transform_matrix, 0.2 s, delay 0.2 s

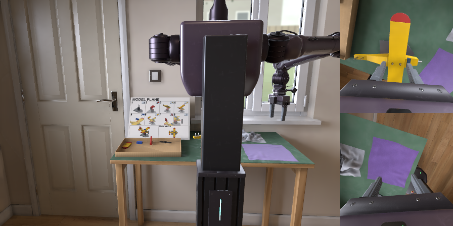R 366 -372 213, -1 0 -100, -94 -34 1, 76. L 415 -49 144, 0 0 -100, 34 -94 0, 54. Base. Camera -915 117 514, 97 7 -21, 7 -100 -1
right matrix: 0.340 -0.940 -0.007 0.366 -0.940 -0.340 0.004 -0.372 -0.006 0.005 -1.000 0.213; gripper: 0.076
left matrix: 0.942 0.337 0.001 0.415 0.337 -0.942 -0.001 -0.049 0.000 0.002 -1.000 0.144; gripper: 0.054
base: 0.000 0.000 0.000

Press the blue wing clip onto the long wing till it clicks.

right matrix: 0.340 -0.940 -0.007 0.366 -0.940 -0.340 0.002 -0.372 -0.004 0.005 -1.000 0.213
left matrix: 0.977 0.212 -0.006 0.428 0.212 -0.977 0.001 0.034 -0.006 -0.003 -1.000 0.167; gripper: 0.050
